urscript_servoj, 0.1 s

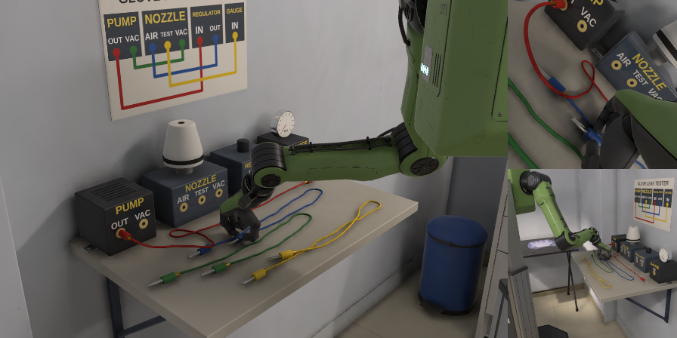R joints -13 31 104 -75 47, 369 -394 0, -19 -8 -98, 77 -63 -10, 2, tips 18 36 105, 18 63 106, 6 43 72, -10 40 64. Torso joints 861. Base. Camera 314 613 570, 3 -93 -37, -100 -3 -1
servoj([-0.2212, 0.5370, 1.8134, -1.3054, 0.8128])
rq_move(251)
set_thumb([0.018, 0.036, 0.105])
set_index([0.018, 0.063, 0.106])
set_middle([0.006, 0.043, 0.072])
set_ring([-0.010, 0.040, 0.064])
set_torso([0.861])
set_base([0.000, 0.000, 0.0000])

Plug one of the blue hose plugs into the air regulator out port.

servoj([-0.2208, 0.5313, 1.8061, -1.3044, 0.8075])
rq_move(255)
set_thumb([0.020, 0.055, 0.093])
set_index([0.022, 0.045, 0.096])
set_middle([0.006, 0.043, 0.069])
set_ring([-0.010, 0.040, 0.061])
set_base([0.000, 0.000, -0.0007])
